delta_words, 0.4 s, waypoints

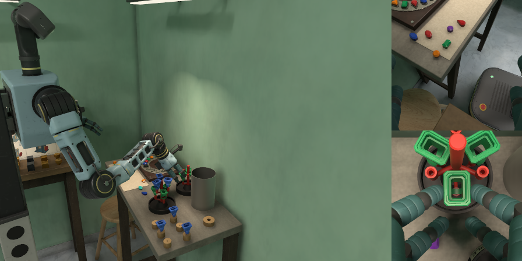R -64 658 1156, 46 86 22, 47 -3 -88, 22, tips 19 -19 131, 19 20 131, -19 16 130, -19 -16 130. L -548 584 1446, 68 59 -44, -51 -5 -86, 112, tips 19 66 131, 19 -66 131, -19 -66 131, -19 66 131. Base. Camera 741, 1 36 93, 100 -2 0

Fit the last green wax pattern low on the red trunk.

R right 0 close 2t500502500i500500499m500500500r500500500 L right 0 tipaway 0 B500500500
